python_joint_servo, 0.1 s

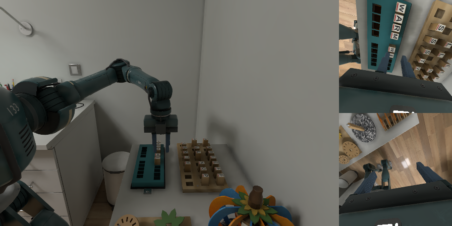R joints 163 57 -135 95 -55 108 -152, 373 -361 290, 0 0 -100, 0 -100 0, 110. L joints 123 66 -120 114 -78 84 -31, 407 306 65, 1 -2 -100, 97 26 1, 32. Torso joints 265. Base. Camera 564 -266 432, -20 91 -36, 97 22 1
right.servo_j([2.842, 0.990, -2.361, 1.652, -0.953, 1.884, -2.646])
right.gripper.move(0.110)
left.servo_j([2.146, 1.144, -2.099, 1.985, -1.358, 1.464, -0.540])
left.gripper.move(0.032)
torso.move(0.265)
base.move(0.000, 0.000, 0.000)

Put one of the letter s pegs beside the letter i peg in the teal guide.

left.servo_j([2.123, 1.129, -2.092, 1.859, -1.351, 1.487, -0.649])
